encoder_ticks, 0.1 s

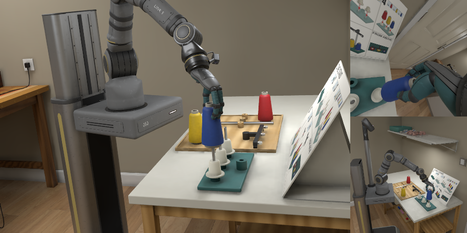R joints 34 17 18 109 -42 24 47, 513 -172 961, -3 -4 -100, 84 -54 0, 37, tips 12 14 104, 18 63 105, 3 64 105. Torso joints 538. Base. Camera 1057 -1073 1246, -57 78 -26, 82 57 -9
2438,2245,2256,3283,1571,2326,2586,37,12,14,104,18,63,105,3,64,105,538,0,0,2048

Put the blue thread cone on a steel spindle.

2397,2271,2213,3298,1501,2295,2661,22,14,36,99,17,48,101,4,56,103,538,0,0,2048
